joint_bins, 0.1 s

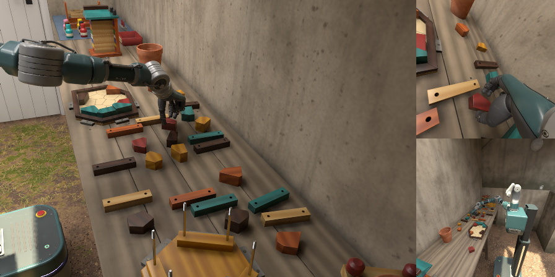R joints 98 61 -116 77 120 -40 -36, 620 -331 42, 0 0 -100, 80 60 0, 43, tips 15 17 124, 24 75 125, 6 75 125, -10 40 66, -21 39 59. Torso joints 664. Base. Camera 204 -1328 625, 43 73 -52, 88 -48 5

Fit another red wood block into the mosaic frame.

127 128 128 127 128 129 127 94 128 129 128 128 127 128 128 127 128 128 128 128 128 128 128 128 128 128 128
